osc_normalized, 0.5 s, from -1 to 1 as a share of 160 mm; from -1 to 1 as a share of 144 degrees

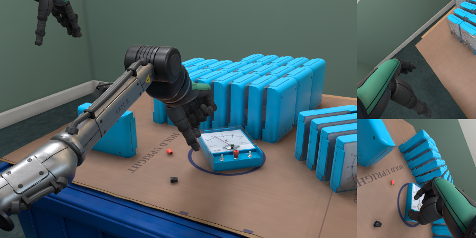R 533 -444 684, 25 -23 -94, 89 44 12, 15, tips 15 25 125, 15 67 126, 6 43 74, -10 41 66, -21 39 59. L 596 -18 830, -1 0 -100, -100 0 1, 96, tips 15 12 123, 21 -106 124, 4 -106 125, -13 -107 122, -28 -104 102. Camera -17 -780 992, 76 52 -39, 55 -83 -3

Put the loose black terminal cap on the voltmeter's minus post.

[-0.403, 0.063, -0.127, -0.161, -0.045, 0.030, 0.79, 0.000, 0.021, -0.001, 0.002, -0.013, 0.000, 0.000, 0.002, 0.000, 0.000, -0.003, 0.003, 0.003, 0.002, 0.001, -0.001, -0.001, 0.000, 0.000, 0.000, 0.000, -1.00, 0.000, 0.000, 0.000, 0.000, 0.000, 0.000, 0.000, 0.000, 0.000, 0.000, 0.000, 0.000, 0.000, 0.000, 0.000]
